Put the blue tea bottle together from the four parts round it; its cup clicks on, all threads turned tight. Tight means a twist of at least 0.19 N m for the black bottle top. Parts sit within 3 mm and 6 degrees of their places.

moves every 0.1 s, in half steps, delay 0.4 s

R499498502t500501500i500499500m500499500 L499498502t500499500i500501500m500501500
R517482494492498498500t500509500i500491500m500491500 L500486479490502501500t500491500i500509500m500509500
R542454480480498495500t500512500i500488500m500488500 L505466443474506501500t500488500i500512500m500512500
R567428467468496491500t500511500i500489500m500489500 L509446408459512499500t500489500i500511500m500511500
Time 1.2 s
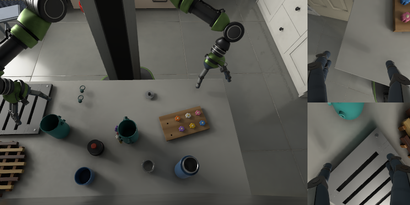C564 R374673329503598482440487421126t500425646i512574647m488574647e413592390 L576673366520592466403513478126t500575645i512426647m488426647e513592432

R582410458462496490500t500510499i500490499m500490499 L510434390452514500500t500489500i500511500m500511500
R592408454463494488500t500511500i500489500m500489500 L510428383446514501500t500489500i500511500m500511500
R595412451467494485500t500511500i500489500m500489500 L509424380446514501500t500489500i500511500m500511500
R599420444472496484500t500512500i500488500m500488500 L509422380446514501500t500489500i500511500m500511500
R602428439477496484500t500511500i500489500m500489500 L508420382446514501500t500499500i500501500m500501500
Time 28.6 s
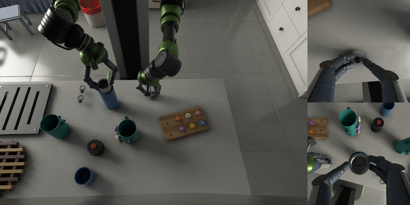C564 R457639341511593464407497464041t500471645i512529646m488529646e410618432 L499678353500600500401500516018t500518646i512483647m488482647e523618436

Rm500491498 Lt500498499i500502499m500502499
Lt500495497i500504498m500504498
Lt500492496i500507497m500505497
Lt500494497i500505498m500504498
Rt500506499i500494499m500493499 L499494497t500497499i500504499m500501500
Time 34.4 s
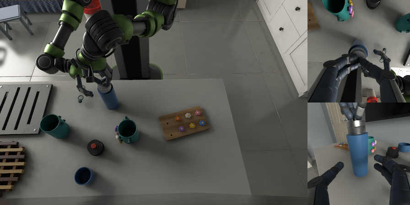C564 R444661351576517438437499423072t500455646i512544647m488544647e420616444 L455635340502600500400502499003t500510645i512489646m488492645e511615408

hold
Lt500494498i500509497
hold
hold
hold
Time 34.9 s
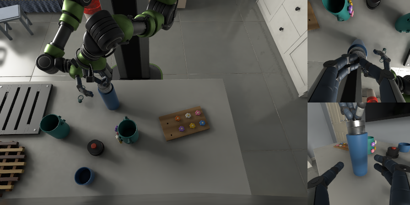C564 R444661351576517438437499423072t500455646i512544647m488544647e420616444 L455635340502600500400502499002t500509645i512489646m488493645e511615408

hold
hold
hold
hold
hold
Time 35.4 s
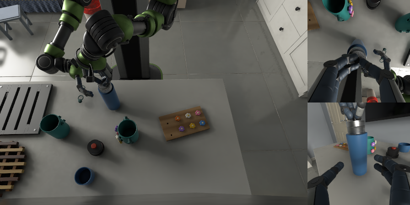C564 R444661351576517438437499423072t500455646i512544647m488544647e420616444 L455635340502600499400502499001t500509645i512489646m488494644e511615408

hold
hold
L499502502
Lt500496498i500506498m500502499
L499500502t500499500i500501500m500501500
Lt500501500i500499500m500499500
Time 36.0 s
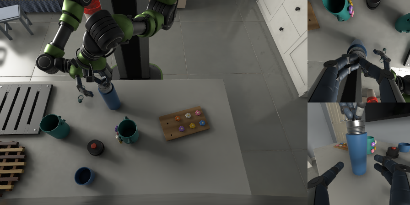C564 R444661351576517438437499423072t500455646i512544647m488544647e420616444 L455635340502600499400502499001t500509645i512489646m488494644e511615408

L501498503t500502500i500497500m500497500
L501496503t500504500i500496500m500496500
L501490503t500507500i500494500m500494500
L500480496500498500500t500507500i500493500m500490501
L498466480500496500500t500506500i500494500m500489502
L495458458501492498500t500506500i500494500m500488502
L489460427501488498500t500512500i500489500m500486501
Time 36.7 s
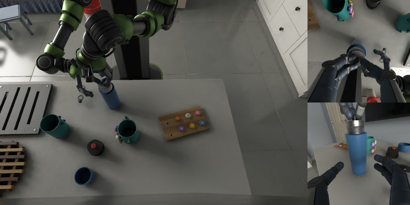C564 R444661351576517438437499423072t500455646i512544647m488544647e420616444 L455635340502600500400502499007t500513645i512486647m488491644e511615408

L483476402501484498500t500519500i500482500m500481500
L476504386501482498500t500519500i500483500m500483500
L470532383500480500500m500488500
L469558390500480500500
L471578398497480501500
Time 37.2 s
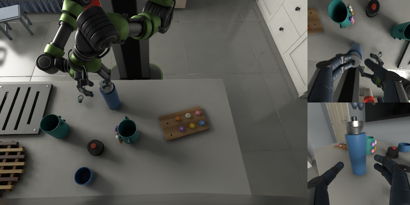C564 R444661351576517438437499423072t500455646i512544647m488544647e420616444 L454627331503600500400503493033t500525645i512474647m488475646e508613401

L475594407496482502500
L480602415495482504500
L487606423495482504500
L494602434495482504500
L499584451496486502500
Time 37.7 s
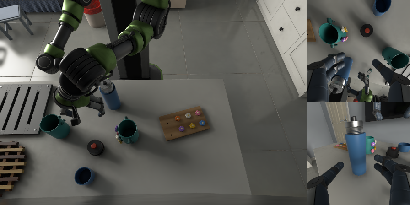C564 R444661351576517438437499423072t500455646i512544647m488544647e420616444 L447638306503600502402504478064t500541645i512460647m488460646e501605384

L502560469496490502500
L502532485496494502500
L503514495
hold
hold
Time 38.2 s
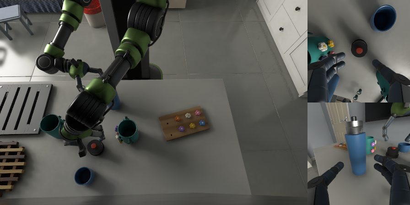C564 R444661351576517438437499423072t500455646i512544647m488544647e420616444 L445659290501600501406501466064t500541645i512460647m488460646e498598375

hold
R518500492 L502518501
R533504482 L503538499
R548506473501498498500 L505550499
R550506469 L505548499
R548508470 L504538500
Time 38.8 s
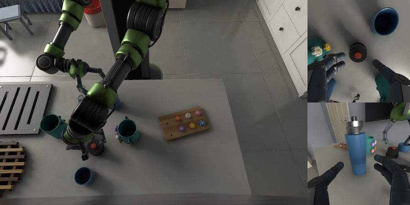C564 R444661351576517438437499423072t500455646i512544647m488544647e420616445 L445662289500600500407500464064t500541645i512460647m488460646e497597373

R542506471 L502526501
R531506479 L501514503
R522502485 L501508503
R514502492
hold
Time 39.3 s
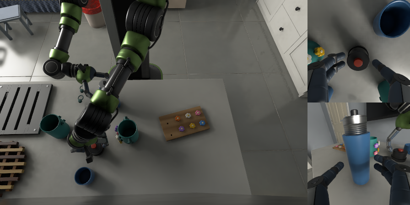C564 R453663345577517438437500422072t500455646i512544647m488544647e416616442 L446672288500600500407500464064t500541645i512460647m488460646e497595371

R504500500
hold
hold
hold
Rt500508500i500492500m500492500 Lt500492500i500508500m500508500
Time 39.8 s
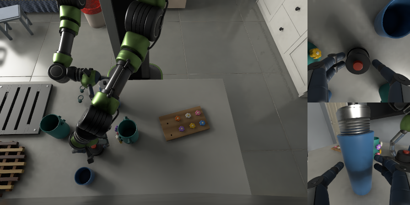C564 R457664341577517438437500422072t500455646i512544647m488544647e414617439 L445674288500600500407500464064t500541645i512460647m488460646e496594370

Rt500511500i500488500m500488500 Lt500488500i500512500m500512500
Rt500511500i500488500m500488500 Lt500488500i500512500m500512500
Rt500504499i500497500m500497500 Lt500495499i500504499m500504499
Rt500520494i500487497m500486497 Lt500481494i500514496m500514496
Rt500536487i500474493m500474493 Lt500465485i500526491m500527491
Rt500542482i500468490m500467490 Lt500459480i500532488m500533488
Rt500540483i500467490m500466489 Lt500461482
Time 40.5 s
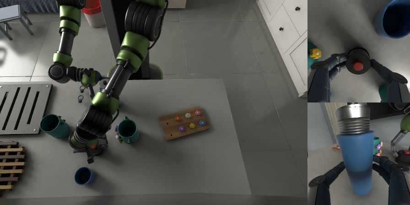C564 R458664341577517438437500422058t500462646i512537647m488537647e414617439 L445674288500600500407500464049t500533646i512468647m488468647e496594370

Rt500541482i500464489m500463488 L496476507500498500500t500461482i500534488m500535488
L489440515500496500500
L484404528500494500500
L484382539500490500500
L491376551501488498500
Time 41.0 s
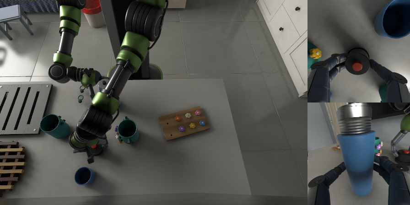C564 R458664341577517438437500422054t500466644i512537646m488537647e414617439 L445674288500600500407500464045t500530644i512468646m488468646e496594370

L500376560501488498500
L507382571502488501500
L514388580502486501500
L521394588500484500500
L524402595501484498500
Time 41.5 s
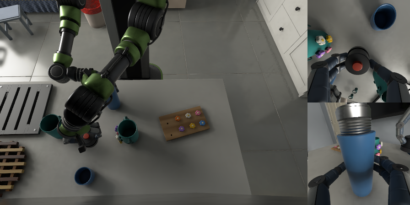C564 R458664341577517438437500422054t500466644i512536646m488537647e414617439 L443655294500600500409500459045t500530644i512468646m488468646e498601379

L530416603501484498500
L535432611503482499500
L540458614502480501500
L543484613502480501500
L540508599501482498500
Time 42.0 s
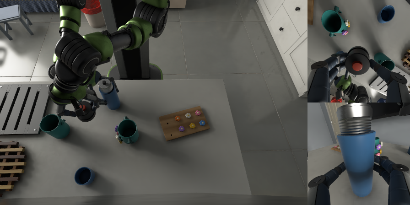C564 R458664341577517438437500422054t500466644i512536646m488537647e414617439 L445630312500600499414499449045t500530644i512468646m488468646e501608390

L531518578501486498500
L520518549501490498500
L509512524
hold
hold
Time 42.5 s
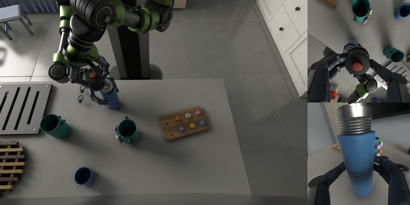C564 R458664341577517438437500422054t500466644i512536646m488537647e414617439 L455622338500600499423499436045t500530644i512468646m488468646e510615409

hold
hold
L502500501t500466486i500530490m500531490
L503504499t500472491i500525493m500526493
L504508498t500476493i500522494m500523494
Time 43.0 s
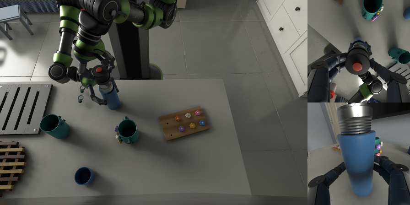C564 R458664341577517438437500422054t500466644i512536646m488537647e414617439 L456624342500600500425500434045t500530644i512468646m488468646e512616412

Rt500540483i500464488 L505512496t500478494i500520495m500520495
L505512496t500480494i500519495
L506512497t500481495i500517496m500518496
L505510499t500482496
L504512498t500483496i500516496m500517496
L503512499m500516496
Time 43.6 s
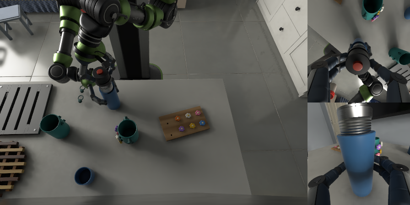C564 R458664341577517438437500422054t500466644i512536646m488537647e414617439 L457626341500600500425500434046t500531644i512469646m488468646e512616412

L502512501i500515497
L501512503t500483496m500515497
L501512503
L500512500
L500512500
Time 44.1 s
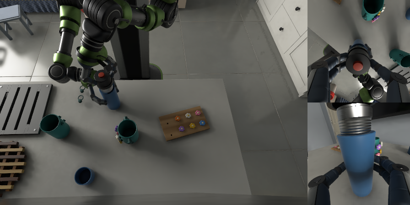C564 R458664341577517438437500422054t500466644i512536646m488537647e414617439 L458629340500600500425500434046t500532645i512469646m488468646e513616413

L502512501
L501512503
L501512503
L501512503i500514497
L501514503
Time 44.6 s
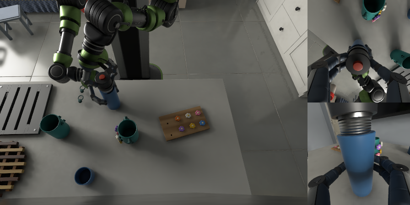C564 R458664341577517438437500422054t500466644i512536646m488537647e414617439 L458632340500600500425500434046t500531645i512469646m488468646e514617414

L501514503
L501512503
L501498503
hold
hold
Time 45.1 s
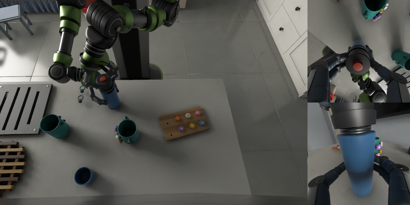C564 R458664341577517438437500422054t500466644i512536646m488537647e414617439 L458635340500600500425500434046t500531645i512469646m488468646e515617416

hold
hold
Rt500540484m500462487
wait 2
L502502501500502500500
L501502503500528500500
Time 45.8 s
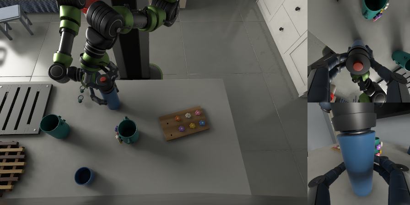C564 R458664341577517438437500422054t500466644i512536646m488537647e414617439 L458635340500600500425500434046t500532645i512469646m488468646e515617416

L501502503502570501500
L499502502502606501500
L499502502500624500500
L499502502500630500500
L500502504502630501500t500484497i500513497m500514497
L500502504501602503500t500492499i500506499m500507499
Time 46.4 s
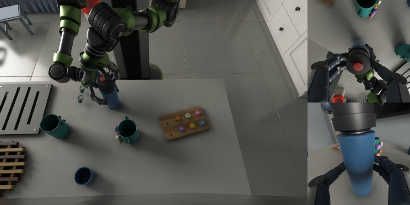C564 R458664341577517438437500422054t500466644i512536646m488537646e414617439 L458635340501600501407501463046t500532645i512469646m488468646e514617413

L501500503501558503500t500501500i500500501m500500501
Lt500502500i500498500m500498500
Lt500503500i500497500m500497500
L501502503501472498500t500503500i500497500m500497500
L502500501501428498500i500498500m500498500
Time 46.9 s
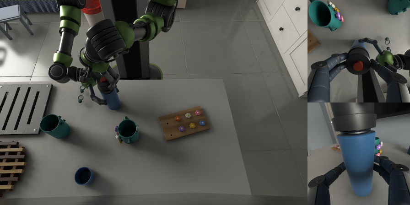C564 R458664341577517438437500422054t500466644i512536646m488537646e414617439 L457635340500600499409500541047t500532645i512468646m488468646e510614404

L502500501500390500500
L502498501499374502500t500501500i500499500
L502498501499370502500t500501500
L501498503497370501500t500500501i500501500m500501500
L501498503497398501500t500496501i500505500m500505500
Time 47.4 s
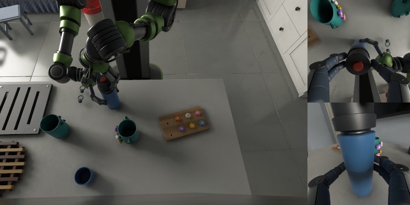C564 R458664341577517438437500422054t500466644i512536646m488537646e414617439 L458636340501600501402501521054t500536645i512465647m488464647e511615405

L499498502497442501500
Lt500495500i500505500m500505500
L500500500500498500500t500500499i500501500m500501500
L501500503500530500500t500493498i500505499m500505499
L501500503500572500500t500486497i500510498m500510498
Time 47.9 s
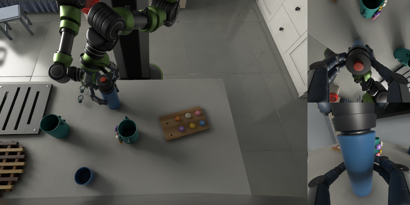C564 R458664341577517438437500422054t500466644i512536646m488537646e414617439 L458636340500600500424500435052t500535646i512466647m488466647e515617415

L501500503500610500500t500481495i500514497m500514497
L499498502500626500500i500514497
L499498502500630500500i500515497m500514497
L499498502501630503500i500514497
L499498502501604503500t500492499i500507499m500507499
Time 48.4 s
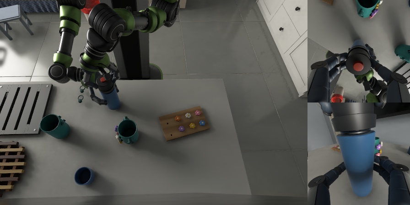C564 R458664341577517438437500422054t500466644i512536646m488537646e414617439 L458636340501600500408501461047t500532645i512468647m488468646e514617413

L499498502501560503500t500501500i500499500m500499500
Lt500502500i500498500m500498500
L501498503500502500500t500503500i500497500m500497500
Rt500540485 L502498501500470500500t500503500i500497500m500497500
L502500501500426500500
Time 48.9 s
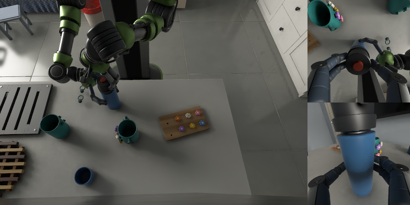C564 R458664341577517438437500422054t500466644i512536646m488537646e414617439 L457636340500600500410500544048t500532645i512468647m488468647e510614403

L502500501500408500500
L501498503500422500500t500501500
L502498501499442502500t500501500
L502500501500454500500
L502500501500456500500t500501500
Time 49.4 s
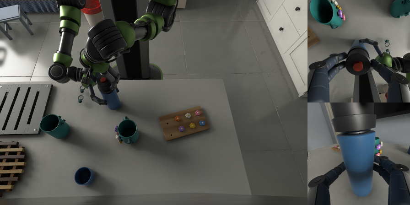C564 R458664341577517438437500422054t500465644i512536646m488537646e414617439 L457636340500600500402500521055t500536645i512464647m488464646e511615405

L501498503498458499500
L501498503498438499500
L502498504498410499500t500499500i500501500m500501500
L502498501500412500500t500495500i500505500m500505500
L502498501499446502500
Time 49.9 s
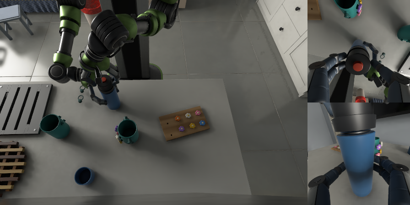C564 R458664341577517438437500422054t500465644i512536646m488537646e414617439 L458636340500600501403500477056t500537645i512464647m488464646e513616411

Lt500495500i500505500m500505500
L499500502t500501500i500505500m500501500
L499500502498530499500t500496499i500503499m500503499
L501500503500574500500t500489497i500508498m500509498
L499500502500610500500t500482495i500512497m500513497
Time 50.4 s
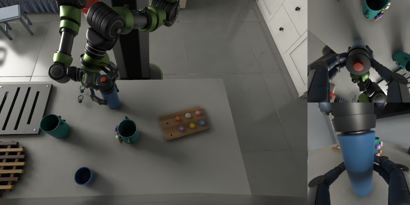C564 R458664341577517438437500422054t500465644i512536646m488537646e414617439 L458636340500600501427500432049t500534645i512467647m488467647e515617416

L499500502500626500500t500482496i500513498
L499498502499630502500i500514497m500513497
L499498502501630503500
L499498502501604503500m500514497
L499498502502560501500
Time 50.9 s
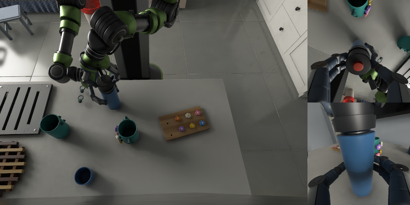C564 R458664341577517438437500422054t500465644i512536646m488537646e414617439 L458636340501600501404501471047t500532644i512468646m488468646e514617413

hold
L501498503500504500500
hold
Lt500484496m500513497
Lt500492499i500507499m500506499
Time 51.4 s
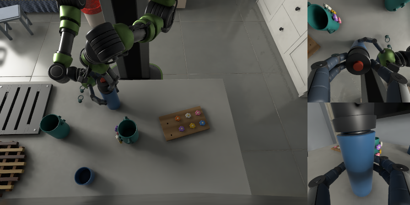C564 R458664341577517438437500422054t500465644i512536646m488537646e414617439 L457636340500600500411500545046t500532645i512468646m488468646e510614403

Lt500501500i500499500m500500501
L501498503500498500500t500502500i500498500m500498500
Lt500503500i500497500m500497500
L501500503500470500500i500497500m500497500
L500500500500428500500t500502500m500498500
L502500501500390500500
L502498501500374500500
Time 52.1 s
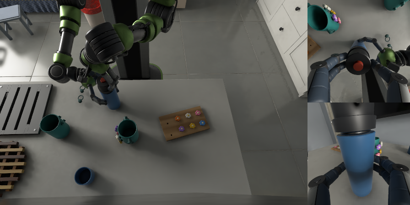C564 R458664341577517438437501422054t500465644i512536646m488537646e414617439 L457636340500600500411500545050t500534645i512467647m488467647e510614403

L503498502497370501500t500501500
L502498501497370501500t500500501i500501500m500501500
L502498501497398501500t500496501i500505500m500505500
L499498502499442502500
Lt500495500i500505500m500505500
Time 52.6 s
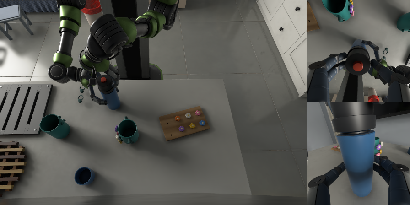C564 R458664341577517438437500422054t500465644i512536646m488537646e414617439 L458636340501600501402501481055t500536645i512464646m488464646e514616412

L499500502500498500500t500499500i500501500m500501500
L501500503498530499500t500493498i500505499m500505499
L501500503500574500500t500486496i500510498m500510498
L501500503500610500500t500481495i500514497m500514497
L499500502500626500500t500483495
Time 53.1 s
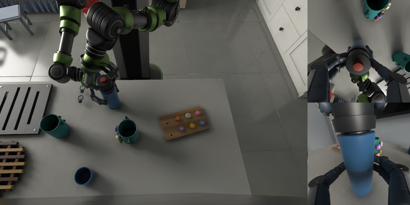C564 R458664341577517438437500422054t500465644i512536646m488537646e414617439 L458636340500600501427500432049t500534646i512467647m488467647e515617416

L499498502499630502500t500483496i500515497m500515497
L499498502501630503500t500484496i500514497m500514497
L499498502501604503500t500492499i500507499m500507499
Lt500501500i500499500m500499500
Lt500502500i500498500m500498500
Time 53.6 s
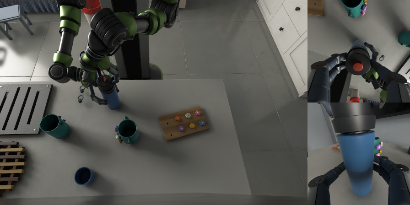C564 R458664341577517438437500422054t500465645i512536646m488536646e414617439 L458636340501600500402501481046t500531645i512468646m488468646e513616411

Lt500503500i500497500m500497500
L501498503500472500500t500503500i500497500m500497500
L502498501500428500500
L502500501500390500500
L502500501500374500500t500501500
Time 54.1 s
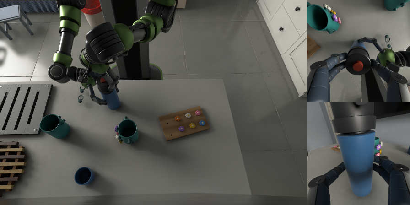C564 R458664341577517438437500422054t500465645i512536646m488536646e414617439 L457636340500600500411500545050t500534645i512466646m488466646e510614403

L502498501500370500500t500501500
L502498501497370501500t500500501i500501500m500501500
L502498501497398501500t500496500i500505500m500505500
L501498503497442501500
Lt500495500i500505500m500505500
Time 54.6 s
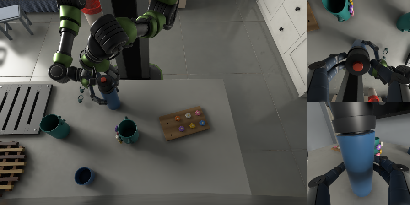C564 R458664341577517438437500422054t500465645i512536646m488536646e414617439 L458636340501600501400501491055t500536645i512464646m488464646e513616410

L499498502500498500500t500500501i500501500m500500501
L499500502500530500500t500493499i500504499m500505499
L501500503500574500500t500487497i500510498m500510498
L501500503500610500500t500482495i500514497m500514497
L499500502500626500500
